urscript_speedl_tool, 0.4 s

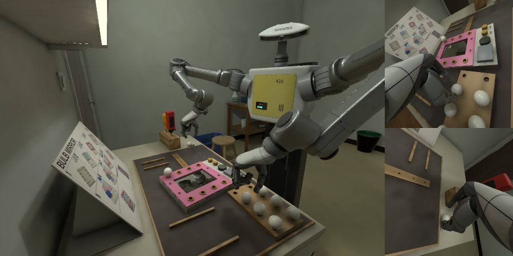R -26 334 943, 11 98 19, -99 11 5, 23, tips 14 23 135, 17 79 135, 7 47 80, -11 44 71. L 155 343 465, 0 100 0, 94 0 -33, 24, tips 14 -23 134, 16 -80 136, 7 -47 80, -11 -43 72. Base. Camera 426, -1 29 96, 100 5 0

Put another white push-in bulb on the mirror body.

speedl(in_tool([-0.037, 0.013, 0.023, 0.10, -0.04, 0.70]), a=5) # right
rq_move(198) # right
set_thumb([0.000, 0.000, 0.000]) # right
set_index([0.000, 0.000, 0.000]) # right
set_middle([0.000, 0.000, 0.000]) # right
set_ring([0.000, 0.000, 0.000]) # right
speedl(in_tool([0.000, 0.000, 0.000, 0.00, 0.00, 0.00]), a=5) # left
rq_move(195) # left
set_thumb([0.000, 0.000, 0.000]) # left
set_index([0.000, 0.000, 0.000]) # left
set_middle([0.000, 0.000, 0.000]) # left
set_ring([0.000, 0.000, 0.000]) # left
set_base([0.000, 0.000, 0.000])
